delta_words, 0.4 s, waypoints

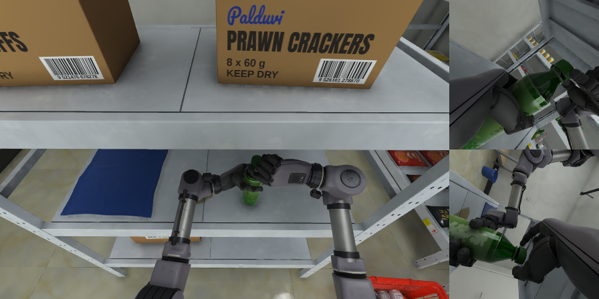R 98 456 364, -61 16 78, -79 -17 -58, 29, tips 15 16 124, 23 75 125, 5 44 70, -12 41 62, -27 39 56. L 121 557 360, 91 0 -41, -41 0 -91, 24, tips 15 -21 123, 22 -64 124, 5 -56 125, -12 -64 120, -36 -83 110. Base. Head 0 48. Camera 695, 0 74 67, 100 0 0

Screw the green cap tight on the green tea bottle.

R up 1 away 2 tipaway 1 ccw 27 tipleft 1 close 1t500501500i500500500m500500503r500499504l500499504 L left 1 tipaway 0 close 15t503470492i499516495m500513494r500506498l500500500 B500500500 E500500
